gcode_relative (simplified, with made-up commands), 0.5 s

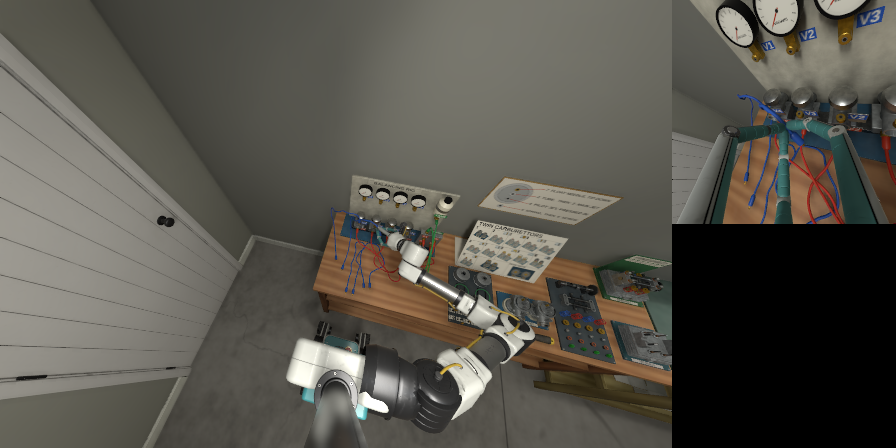R 624 -56 197, 60 49 -63, -13 -72 -69, 0, tips 0 -4 199, 9 5 200, -4 2 200. Base. Camera 40 8 1184, 49 13 -86, 25 -97 0

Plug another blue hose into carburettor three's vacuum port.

G91 G1 X40.6 Y9.1 Z-1.9 A14.0 B-14.8 C-2.1 S40.9
